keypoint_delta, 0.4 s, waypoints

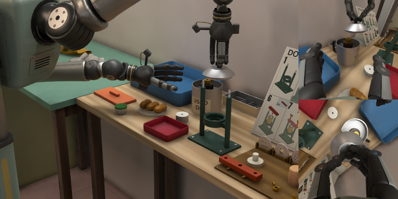R 230 532 1608, 0 100 7, 4 -7 100, 18, tips 0 -16 144, 23 11 144, 0 20 147, -23 11 144. L 85 619 1664, 97 13 -18, -19 1 -98, 126, tips 0 76 145, 23 -74 147, 0 -74 147, -23 -74 147. Base. Camera 1584, -1 38 92, 100 2 0

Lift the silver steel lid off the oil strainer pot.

R556541441496498514515501480t500507497i500500500m500489496r500500500 L501500499 B500500500
